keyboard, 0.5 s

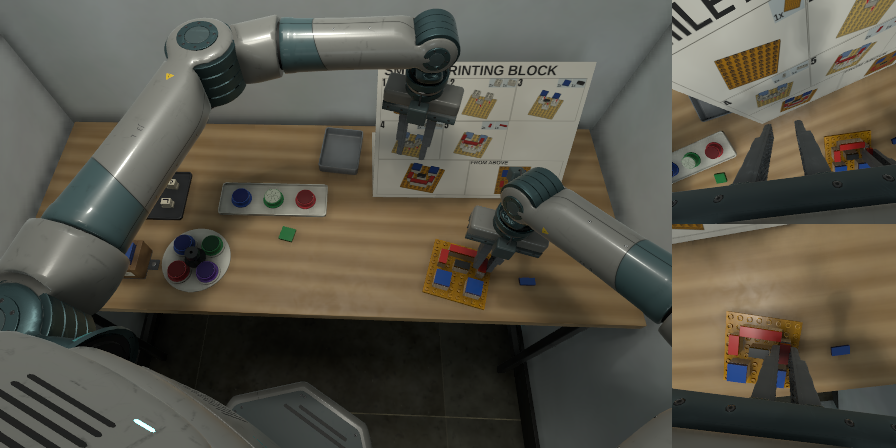R 280 829 347, 0 100 0, 95 0 -31, 15. L 135 712 547, 0 100 0, 95 0 -31, 34. Base. Camera 878, -2 88 47, 100 3 0

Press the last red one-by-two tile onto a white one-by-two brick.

R> f9 x15
